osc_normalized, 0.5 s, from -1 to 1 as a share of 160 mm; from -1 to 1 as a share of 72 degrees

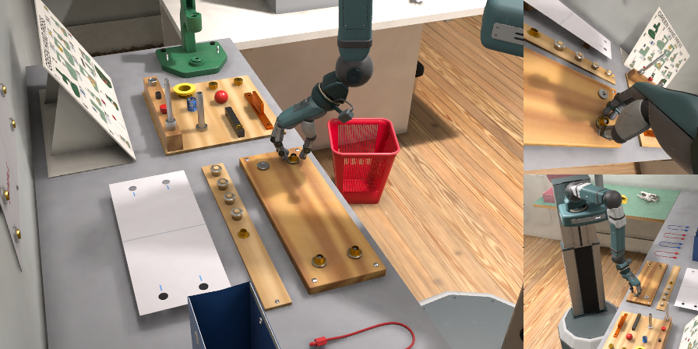R 471 223 22, 0 0 -100, 89 45 1, 23, tips 15 28 125, 24 65 126, 6 66 126. Base. Camera -135 1216 811, 46 -66 -59, -82 -57 0

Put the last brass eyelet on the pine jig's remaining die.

[-0.007, 0.045, 0.107, 0.000, 0.000, 0.010, 0.50, 0.000, 0.000, 0.000, 0.000, 0.000, 0.000, 0.000, 0.000, 0.000, 0.000, 0.000, 0.000]
